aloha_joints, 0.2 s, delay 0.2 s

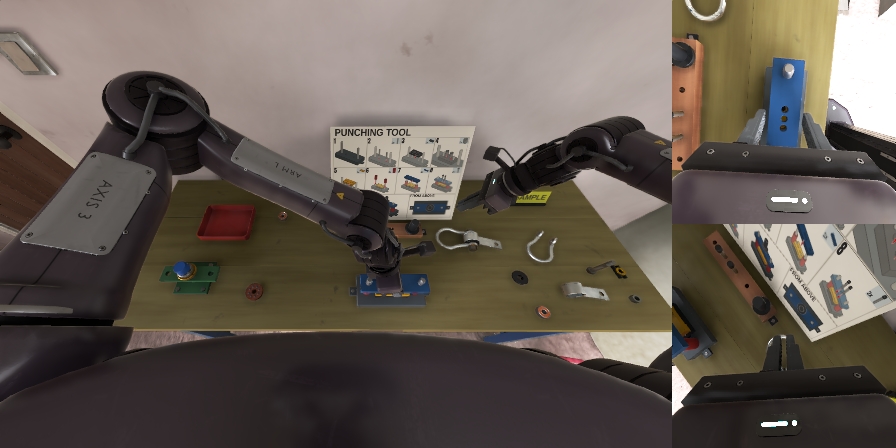R joints 105 76 -115 96 -58 17 -124, 509 -357 154, 22 35 -91, 85 -53 0, 7. L joints 98 0 -115 108 -42 -6 -75, 312 -152 98, 0 -38 -93, -100 0 0, 53. Torso joints 774. Base. Head 0 57. Camera 126 -3 652, 54 0 -84, 0 -100 0
[1.711, -0.001, -2.009, 1.887, -0.737, -0.110, -1.304, 0.48, 1.825, 1.318, -2.005, 1.684, -1.019, 0.292, -2.164, 0.06, 0.774, 0.000, 0.000, 0.000, 0.000, 0.995]

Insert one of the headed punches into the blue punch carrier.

[1.754, 0.065, -1.986, 1.862, -0.779, -0.093, -1.177, 0.35, 1.824, 1.317, -2.006, 1.683, -1.017, 0.292, -2.164, 0.08, 0.775, 0.000, 0.000, 0.000, 0.002, 0.992]
